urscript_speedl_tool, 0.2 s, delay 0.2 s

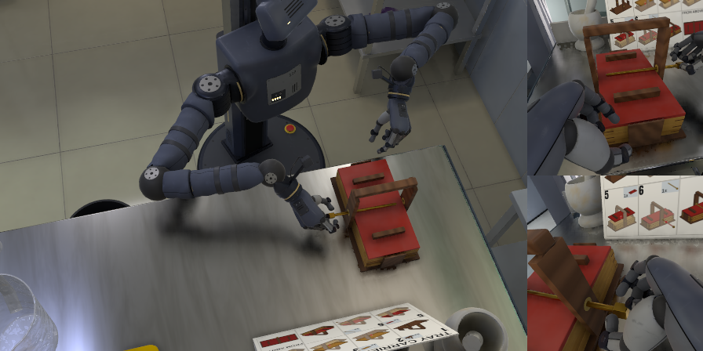R 216 1471 693, 74 66 17, 23 0 -97, 14, tips 17 27 106, 17 68 108, 6 44 74, -10 40 66, -22 39 60. L 343 1443 906, -47 82 -33, -37 16 92, 18, tips 15 -24 124, 15 -70 125, 6 -44 74, -10 -40 66, -21 -39 59. Base. Camera 2396, 1 87 49, 100 -1 0

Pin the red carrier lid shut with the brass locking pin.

speedl(in_tool([-0.003, 0.002, 0.001, 0.00, 0.00, 0.00]), a=5) # right
rq_move(216) # right
set_thumb([0.000, 0.000, 0.000]) # right
set_index([0.000, 0.000, 0.000]) # right
set_middle([0.000, 0.000, 0.000]) # right
set_ring([0.000, 0.000, 0.000]) # right
set_little([0.000, 0.000, 0.000]) # right
speedl(in_tool([0.000, 0.000, 0.000, 0.00, 0.00, 0.00]), a=5) # left
rq_move(208) # left
set_thumb([0.000, 0.000, 0.000]) # left
set_index([0.000, 0.000, 0.000]) # left
set_middle([0.000, 0.000, 0.000]) # left
set_ring([0.000, 0.000, 0.000]) # left
set_little([0.000, 0.000, 0.000]) # left
set_base([0.000, 0.000, 0.00])
